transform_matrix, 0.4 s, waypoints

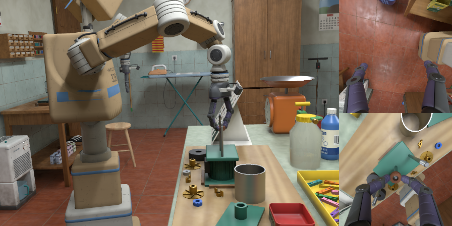R 447 -287 202, 1 0 -100, -86 -50 0, 22, tips 0 -19 146, 0 19 146. L 166 714 232, 0 0 -100, 0 -100 0, 126, tips 0 75 146, 0 -74 147. Base. Camera 117 -1365 470, 14 97 -19, 99 -15 -5
right matrix: 0.505 -0.863 0.005 0.447 -0.863 -0.505 0.000 -0.287 0.003 -0.004 -1.000 0.202; gripper: 0.022; thumb: 0.000 -0.019 0.146; index: 0.000 0.019 0.146
left matrix: 1.000 0.001 -0.001 0.166 0.001 -1.000 -0.001 0.714 -0.001 0.001 -1.000 0.232; gripper: 0.126; thumb: 0.000 0.075 0.146; index: 0.000 -0.074 0.147
base: 0.000 0.000 0.000

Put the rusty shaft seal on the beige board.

right matrix: 0.571 -0.821 -0.002 0.425 -0.821 -0.571 -0.003 -0.337 0.002 0.003 -1.000 0.254; gripper: 0.007; thumb: 0.000 -0.011 0.143; index: 0.000 0.006 0.141
left matrix: 1.000 0.001 -0.001 0.166 0.001 -1.000 -0.002 0.714 -0.001 0.002 -1.000 0.232
